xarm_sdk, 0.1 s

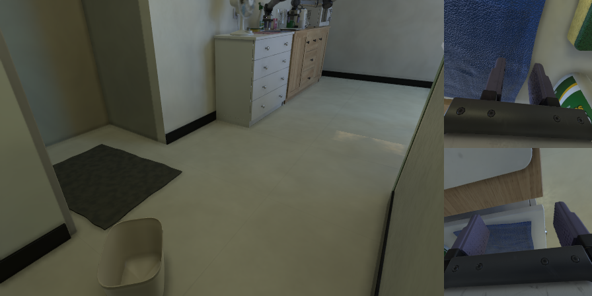R 530 62 892, 0 0 -100, -94 -34 0, 94. L 629 325 847, -1 0 -100, 94 34 -1, 35. Base. Camera -1560 2279 966, 75 -47 -47, -54 -84 -1
right.set_servo_cartesian([530.4, 62.0, 892.4, -179.8, 0.1, -70.4])
right.set_gripper_position(850)
left.set_servo_cartesian([629.3, 325.3, 846.9, -179.6, 0.0, 109.8])
left.set_gripper_position(317)
base.move(0.0, 0.0, 0.0)

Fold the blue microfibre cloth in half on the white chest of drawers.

right.set_servo_cartesian([530.3, 62.0, 892.5, -179.8, 0.1, -70.4])
left.set_servo_cartesian([637.8, 299.6, 825.9, -180.1, -0.3, 110.3])
base.move(-0.1, 0.1, 0.0)
